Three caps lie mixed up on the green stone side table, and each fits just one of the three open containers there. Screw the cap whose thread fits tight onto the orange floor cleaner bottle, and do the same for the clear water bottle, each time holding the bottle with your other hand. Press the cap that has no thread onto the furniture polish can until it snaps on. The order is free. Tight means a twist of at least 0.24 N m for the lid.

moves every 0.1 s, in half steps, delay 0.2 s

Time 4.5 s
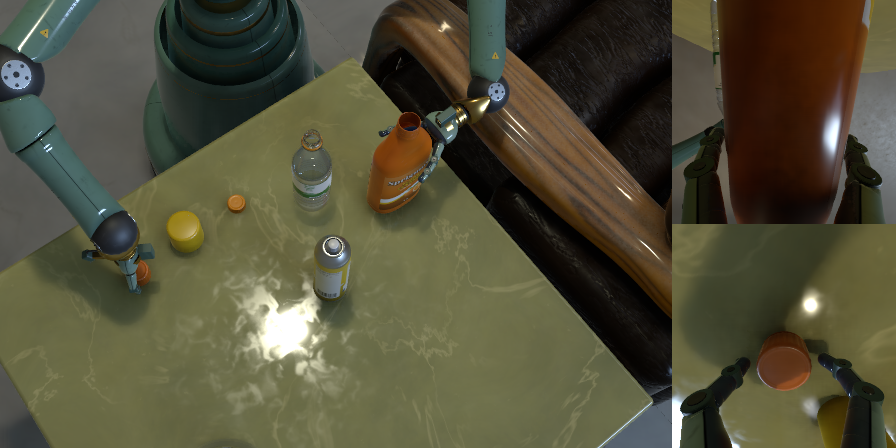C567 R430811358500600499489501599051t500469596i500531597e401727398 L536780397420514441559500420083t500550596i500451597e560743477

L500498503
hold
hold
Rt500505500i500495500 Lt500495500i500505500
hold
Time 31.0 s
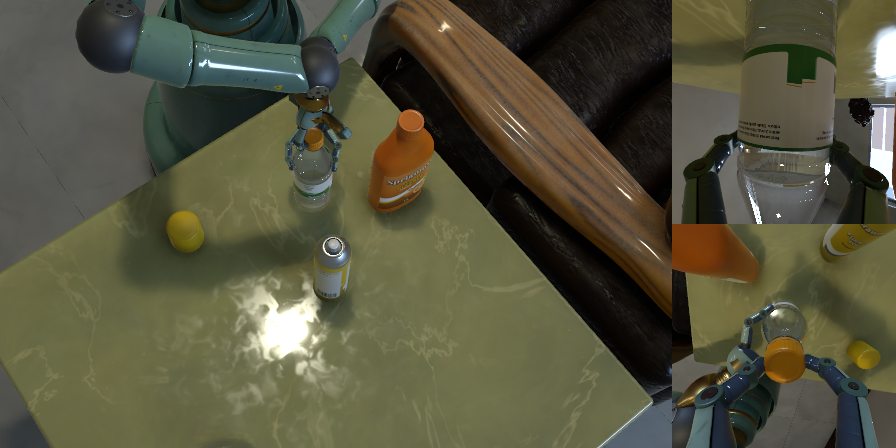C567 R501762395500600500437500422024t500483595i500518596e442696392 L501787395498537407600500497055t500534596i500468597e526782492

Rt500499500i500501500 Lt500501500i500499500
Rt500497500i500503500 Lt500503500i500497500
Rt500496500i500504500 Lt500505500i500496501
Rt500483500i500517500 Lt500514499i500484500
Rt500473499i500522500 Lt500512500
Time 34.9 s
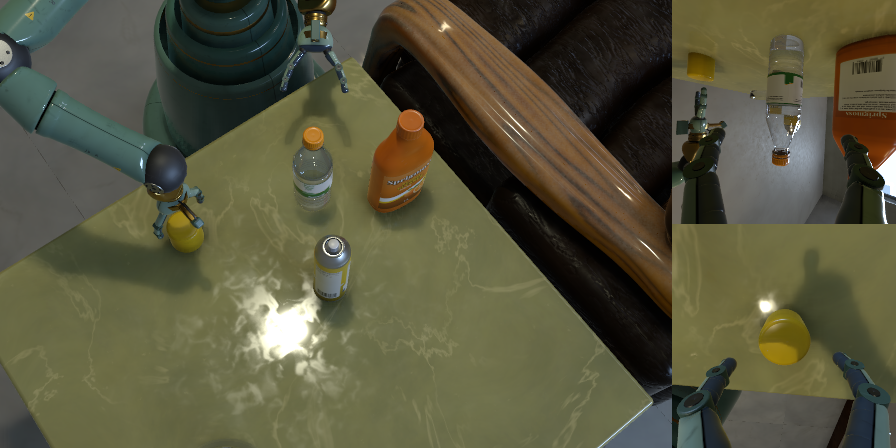C567 R449794375500600500431500427073t500458596i500542597e398721399 L501779427499537407600500498083t500550596i500450597e531780520

R500548503t500507501i500489501
R500542503t500498499i500504499
R501530501
R501516501i500506499
hold
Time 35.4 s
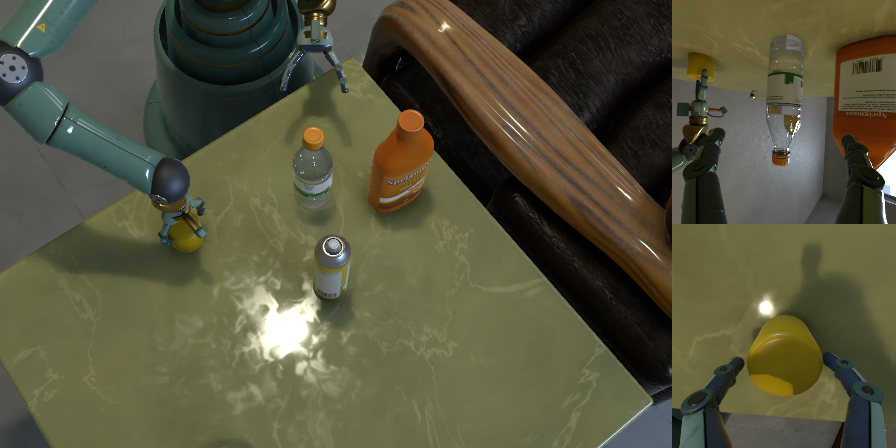C567 R449804376500600500431500427062t500463597i500535597e401725397 L501779427498537407600500498083t500550596i500450597e531780520

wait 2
Rt500507500i500495500
hold
Rt500505500i500495500
Ri500495500
Ri500495500
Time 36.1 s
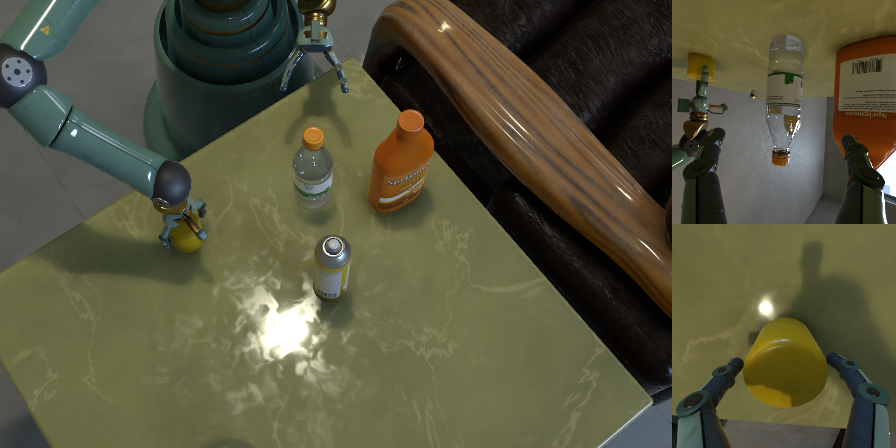C567 R449806375500600500431500427060t500465596i500536597e402726397 L501779427498537407600500498083t500550596i500450597e531780520

Rt500501500i500495500
Rt500502500i500495500
Rt500500501i500499500
Rt500515499i500477496
Rt500530492i500459483
Rt500540484i500451469
Ri500452469
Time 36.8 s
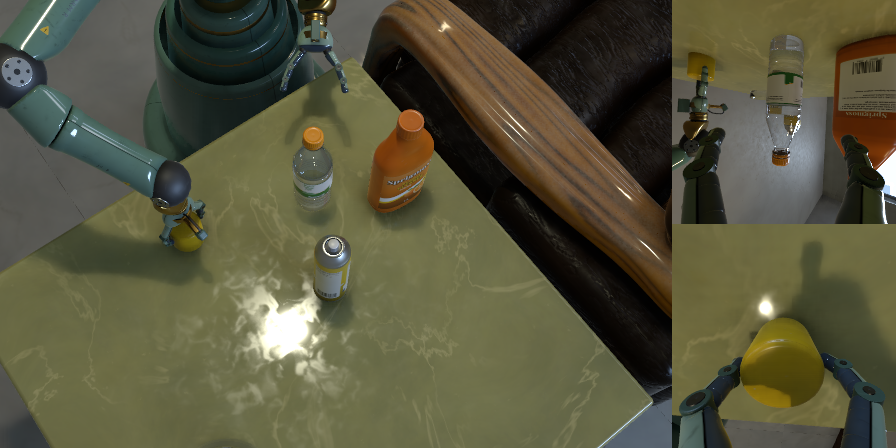C567 R449806375500600500431500427052t500467597i500530597e402726397 L501779427498537407600500498083t500550596i500450597e531780520

R500490503t500539482i500451466
R500476503
R510452499t500537483
R527428493
R551412485
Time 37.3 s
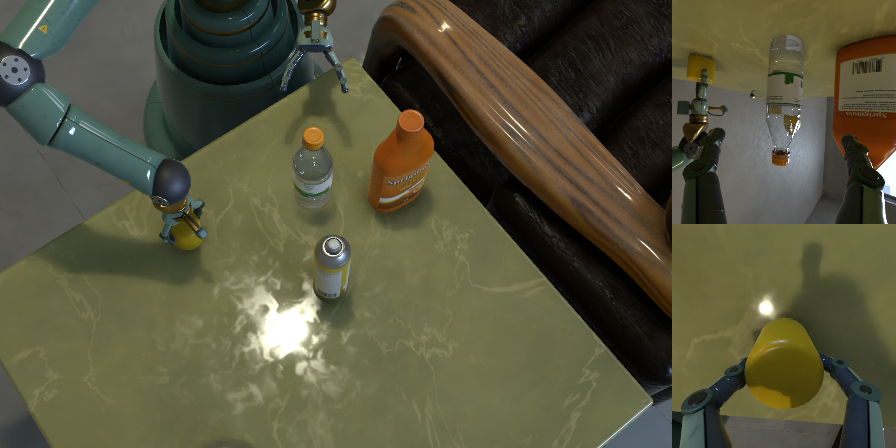C567 R449804376500600500431500427045t500472595i500528596e401725397 L501779427499537407600500498083t500550596i500450597e531780520

R573406480
R586406475
R589406475e570462471
R590404474
R589404472
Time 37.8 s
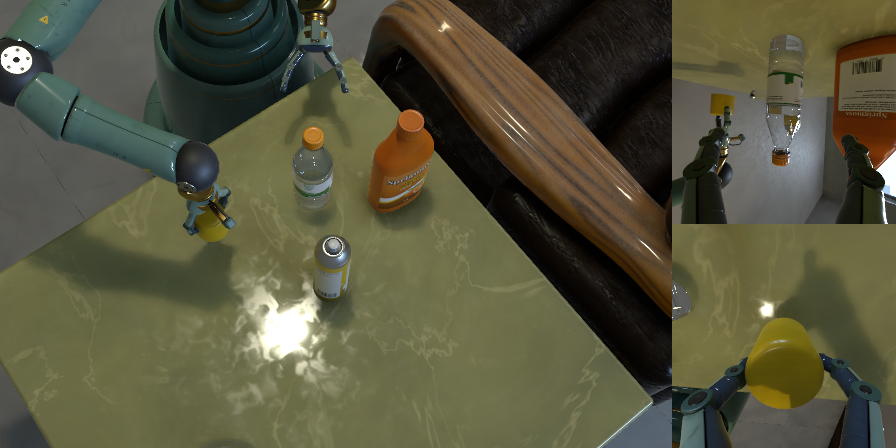C567 R464782371500600500431500427045t500472595i500528596e408719394 L501779427499537407600500498083t500550596i500450597e531780520

R590410474
R590416474
R590436474
R589466475
R576490480
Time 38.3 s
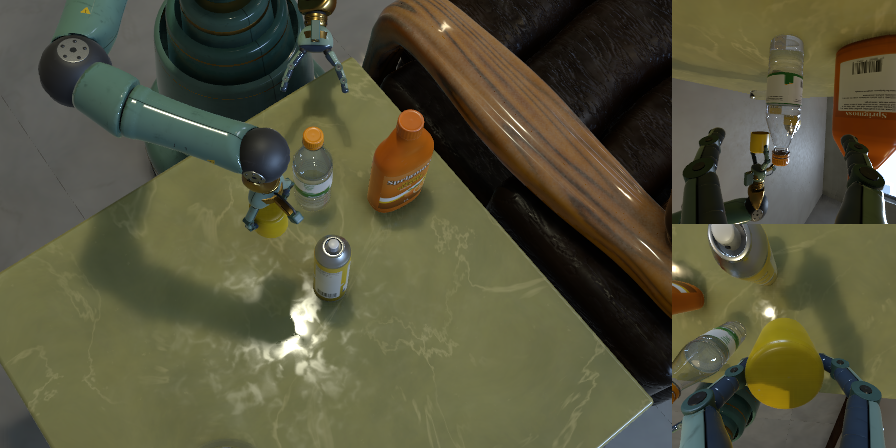C567 R488757363500600500431500428045t500472595i500528596e430709389 L501779427499537407600500498083t500550596i500450597e531780520

R552500484
R528502491
R510500499 L499498501
R501498501
hold
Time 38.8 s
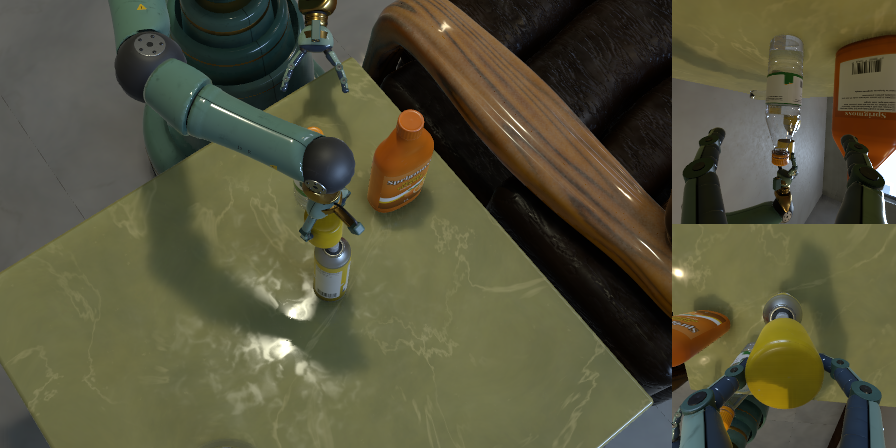C567 R505754357500600500431500428045t500472595i500528596e451710390 L501779427498537407600500498083t500550596i500450597e531780520

hold
hold
hold
R496500501
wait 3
R507504496
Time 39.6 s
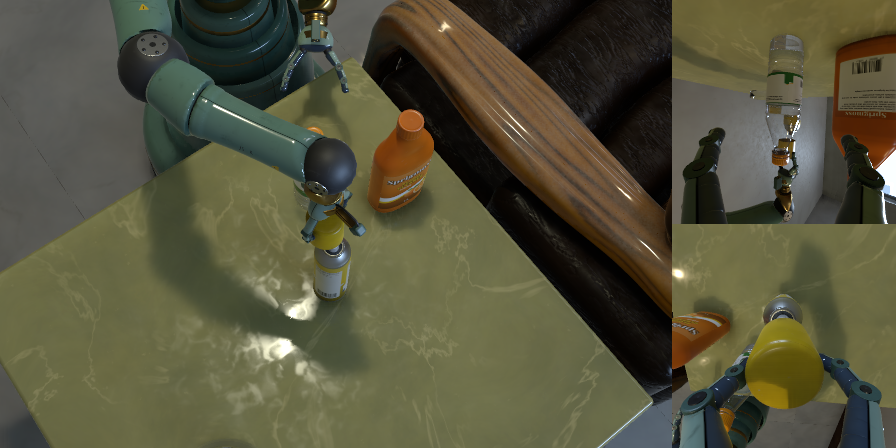C567 R505754357500600500431500428045t500472595i500528596e451710390 L501778427498537407600500498083t500550596i500450597e531780520

R514510489
R514522489
R508530491
R504536496
R500536500
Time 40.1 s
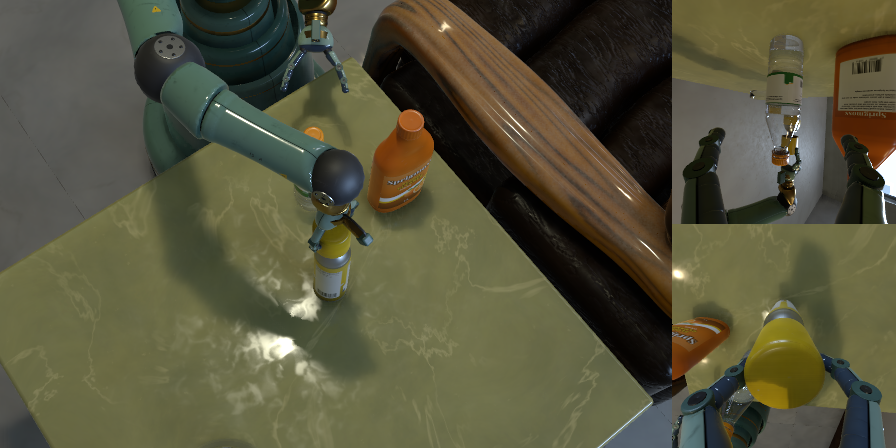C567 R508757355500600500431500427045t500472595i500528596e456712391 L501779427498537407600500498083t500550596i500450597e531780520

R499530504
R499520504e507506501
R499516501
R499516501
R496520501
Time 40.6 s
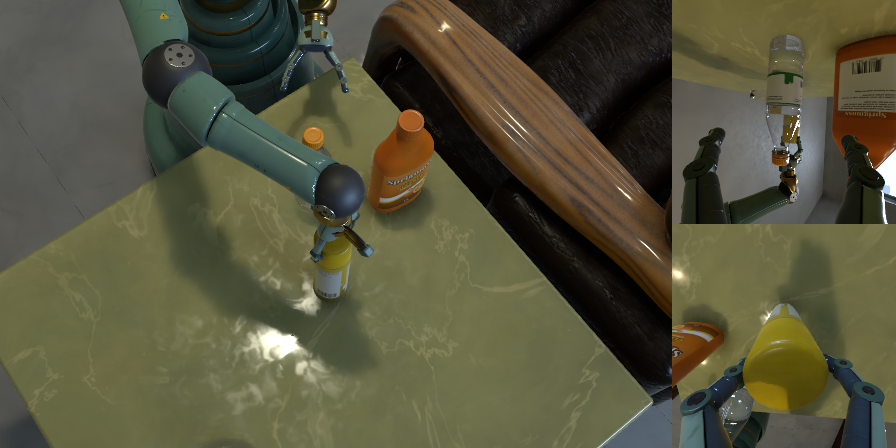C567 R509765354500600500431500427047t500471595i500530596e457716392 L501779427499537407600500498083t500550596i500450597e531780520

R496522501
R496522501
hold
Ri500450469
hold
hold
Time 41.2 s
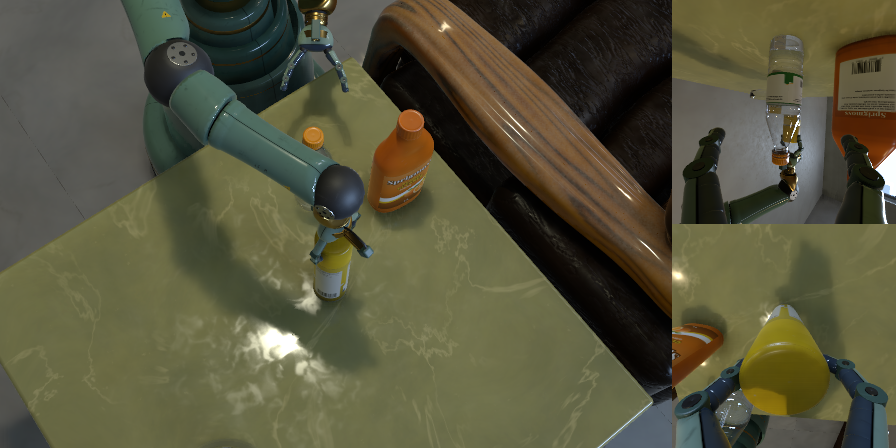C567 R509766354501600499431500428049t500470594i500530594e458717392 L501779427498537407600500498083t500550596i500450597e531780519

R496510501
R496502501
R497494503
R497488503
R497488503
hold
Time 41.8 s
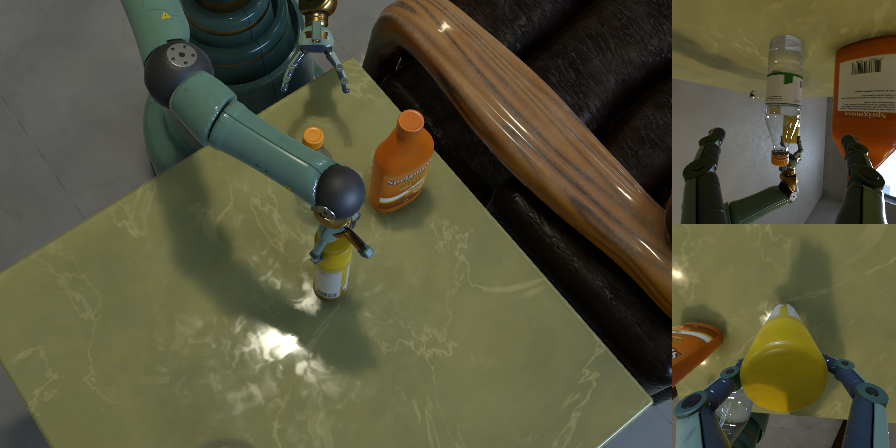C567 R509766354500600500431500427049t500470594i500530595e458716392 L501779427498537407600500498083t500550596i500450597e531780519

hold
hold
hold
hold
hold
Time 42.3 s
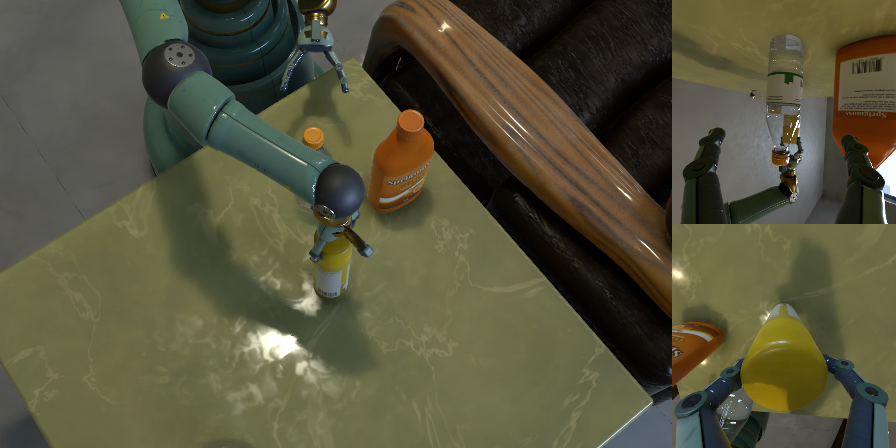C567 R508765354500600500431500427049t500470594i500530595e457716392 L501778427498537407600500498083t500550596i500450597e531780520

hold
hold
R497502503t500532490i500455479
R497506503t500513499i500480497
Rt500499500i500501500
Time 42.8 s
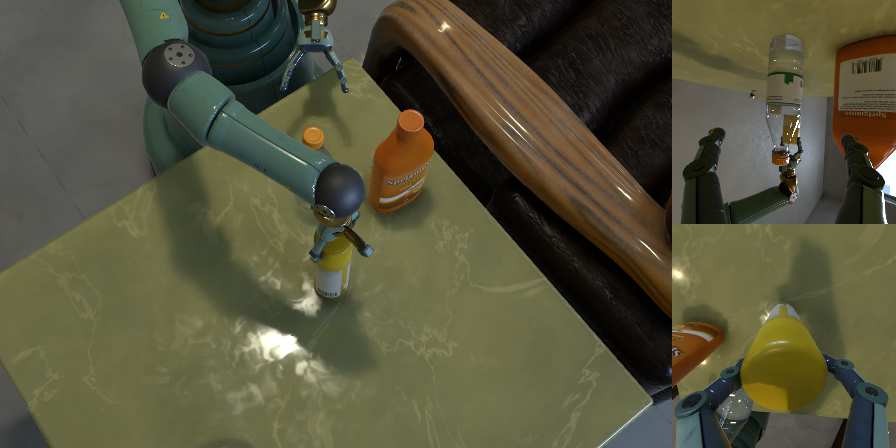C567 R508765354500600500431500427049t500470594i500530595e457716392 L501778427498537407600500498083t500550596i500450597e531780520

Rt500497500i500502500
Rt500496500i500504500
Rt500487500i500514500
Rt500486501i500514501
Rt500488501i500510501
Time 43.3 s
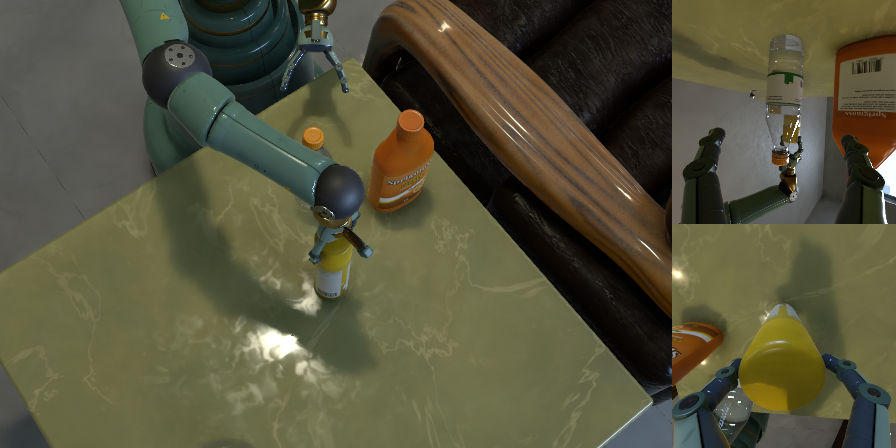C567 R508765354500600500431500427058t500465595i500534595e457716392 L501778427498537407600500498083t500550596i500450597e531780520

Rt500497501
R500494503t500501501
R500480503i500499500
R497462503t500501500
R496438504t500501500
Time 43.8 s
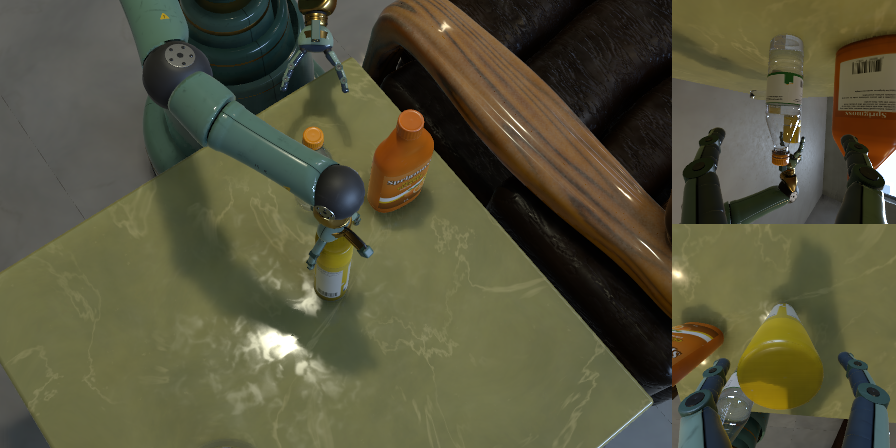C567 R508765354500600500431500427082t500453596i500546597e457716392 L501778427498537407600500498083t500550596i500450597e531780520

R493420510
R479422530
R465436547e439456493
R468456544
R478474531
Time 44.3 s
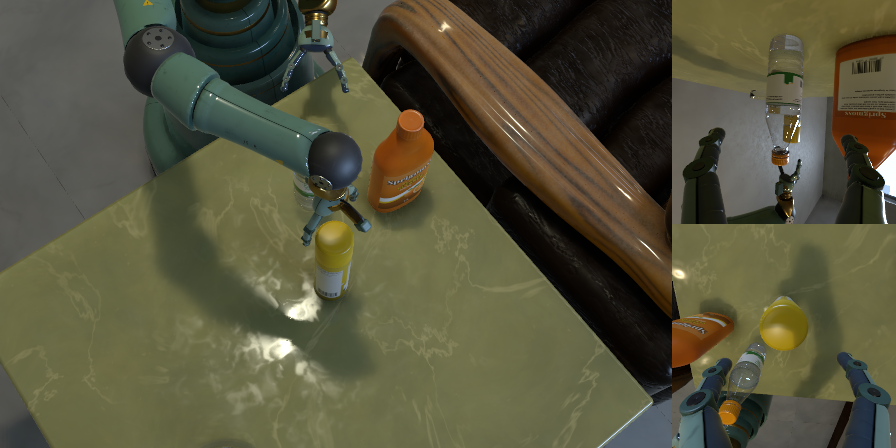C567 R506748358500600500431500427080t500454596i500545597e453708391 L501778427498537407600500498083t500550596i500450597e531780520

R490488516
R496496507
hold
hold
hold
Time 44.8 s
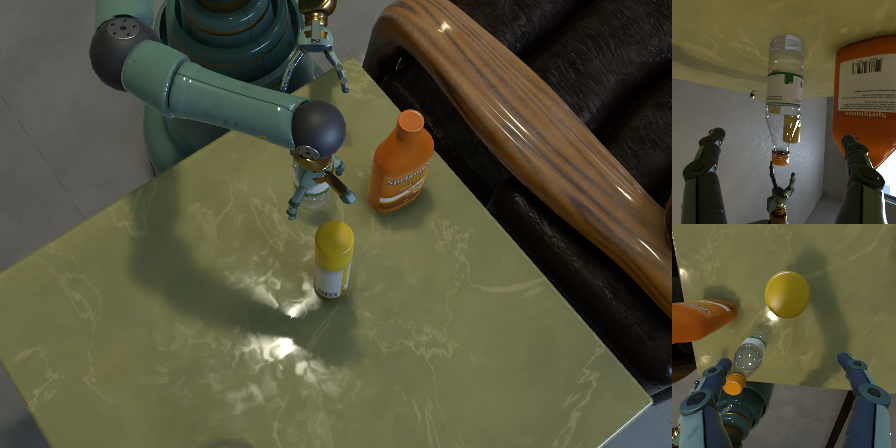C567 R502743363500600500431500427080t500454596i500545597e444703391 L501779427498537407600500498083t500550596i500450597e531780520

hold
hold
hold
hold
hold
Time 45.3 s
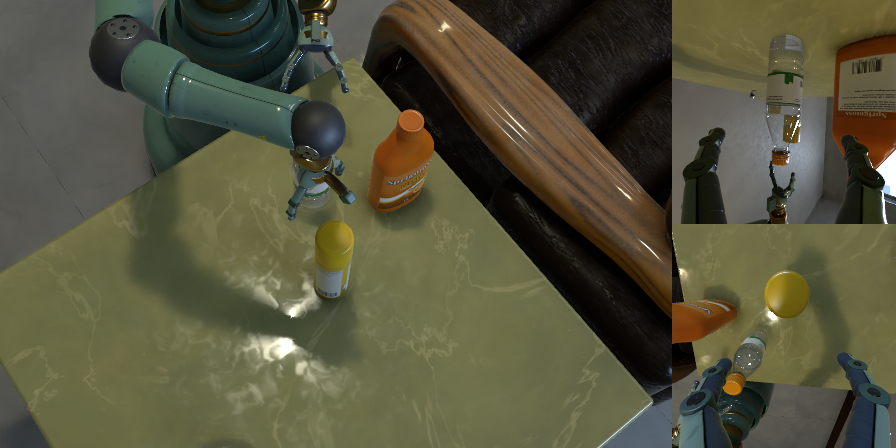C567 R502743363500600500431500428080t500454596i500545597e444703391 L501778427498537407600500498083t500550596i500450597e531780520

hold
hold
hold
hold
hold
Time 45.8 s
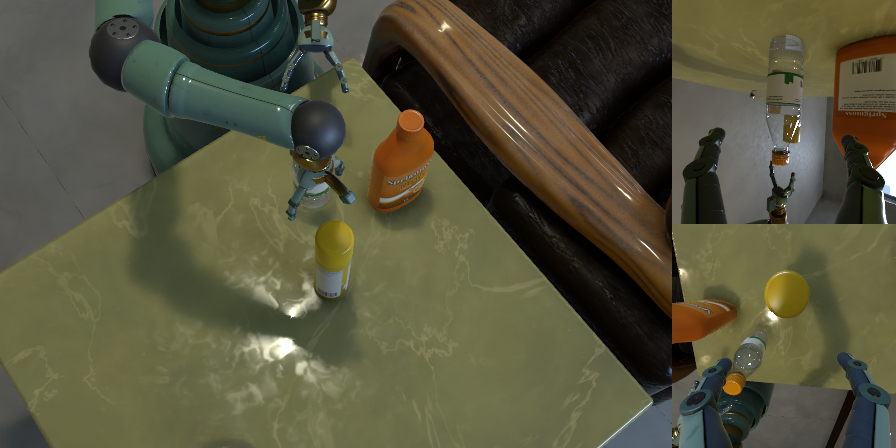C567 R502743363500600500431500428080t500454596i500545597e444703391 L501778427498537407600500498083t500550596i500450597e531780520

done
